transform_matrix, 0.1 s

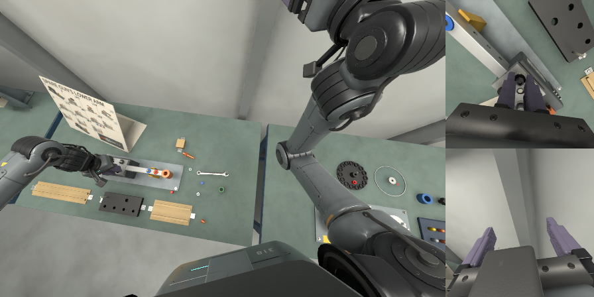R 538 -240 669, 99 0 -14, 0 -100 0, 94. L 427 440 152, 0 0 -100, -29 96 0, 19. Base. Camera 211 -11 823, 30 -7 -95, -21 -98 0
right matrix: 0.142 -0.001 0.990 0.538 0.001 -1.000 -0.001 -0.240 0.990 0.001 -0.142 0.669; gripper: 0.094
left matrix: -0.956 -0.294 -0.001 0.427 -0.294 0.956 0.001 0.440 0.000 0.001 -1.000 0.152; gripper: 0.019
base: 0.000 0.000 0.000

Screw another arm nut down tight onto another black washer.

left matrix: -0.833 -0.553 -0.001 0.427 -0.553 0.833 0.001 0.440 0.000 0.001 -1.000 0.152; gripper: 0.000
